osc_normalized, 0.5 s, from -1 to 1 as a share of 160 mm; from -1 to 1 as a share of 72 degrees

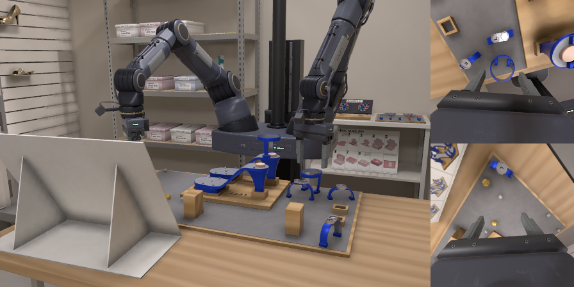R 611 -259 919, -1 0 -100, -71 -70 1, 82. L 362 211 885, 0 0 -100, -38 -92 0, 74. Base. Camera 1524 409 1199, -89 -40 -22, -40 91 -2

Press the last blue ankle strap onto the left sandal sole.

[0.343, -0.505, -0.174, 0.004, 0.000, -0.449, -0.50, 0.001, -0.002, 0.000, 0.000, 0.000, 0.000, -0.34, 0.000, 0.000, 0.000]
